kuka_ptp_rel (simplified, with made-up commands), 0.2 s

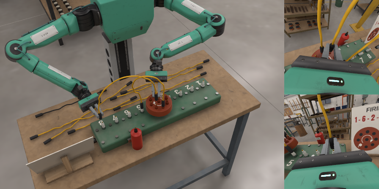R joints 91 79 -137 124 -56 -51 133, 550 -375 162, 98 18 -10, 18 -98 1, 15. L joints 85 20 -100 111 22 -62 83, 616 -83 219, 74 -42 -52, -50 -87 -1, 16. Torso joints 724. Base. Camera 1542 -560 1320, -63 27 -72, 44 90 -5

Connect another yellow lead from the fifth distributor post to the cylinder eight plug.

R: PTP_REL {A1 -1.17, A2 -0.28, A3 1.46, A4 -0.53, A5 0.20, A6 0.28, A7 -0.01}
R: GRIP(0.0)
L: PTP_REL {A1 -0.18, A2 -0.71, A3 0.18, A4 -1.66, A5 0.23, A6 0.82, A7 -0.52}
L: GRIP(0.0)
